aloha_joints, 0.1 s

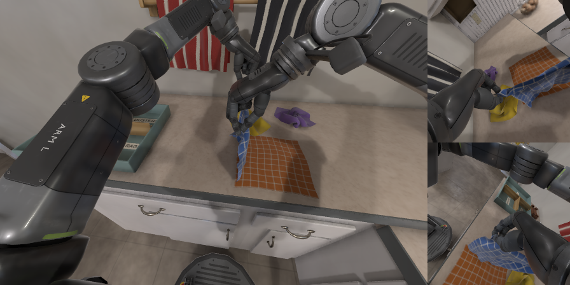R joints 111 34 -77 103 122 -73 -16, 369 -20 220, 0 0 -100, 0 100 0, 0, tips 19 48 121, 26 57 126, 6 51 123, -10 43 56, -22 42 51. L joints 113 0 -90 27 130 -86 -52, 584 -21 236, 0 0 -100, -10 99 0, 0, tips 11 -42 124, 17 -52 126, 6 -45 63, -10 -43 56, -22 -42 51. Torso joints 300. Base. Head 8 42. Camera 94 11 429, 71 10 -69, 14 -99 -1
[1.976, 0.006, -1.576, 0.476, 2.273, -1.503, -0.899, 0.00, 0.011, -0.042, 0.124, 0.017, -0.052, 0.126, 0.006, -0.045, 0.063, -0.010, -0.043, 0.056, -0.022, -0.042, 0.051, 1.940, 0.596, -1.342, 1.792, 2.122, -1.280, -0.273, 0.00, 0.019, 0.048, 0.121, 0.026, 0.057, 0.126, 0.006, 0.051, 0.123, -0.010, 0.043, 0.056, -0.022, 0.042, 0.051, 0.300, 0.000, 0.000, 0.000, 0.139, 0.732]

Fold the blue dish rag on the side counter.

[1.953, 0.036, -1.574, 0.539, 2.264, -1.469, -0.905, 0.00, 0.018, -0.063, 0.115, 0.020, -0.029, 0.115, 0.006, -0.045, 0.063, -0.010, -0.044, 0.055, -0.021, -0.041, 0.051, 1.935, 0.599, -1.345, 1.803, 2.115, -1.272, -0.270, 0.00, 0.021, 0.079, 0.101, 0.019, 0.033, 0.115, 0.005, 0.035, 0.113, -0.010, 0.044, 0.056, -0.021, 0.042, 0.051, 0.299, 0.000, 0.000, 0.000, 0.140, 0.732]
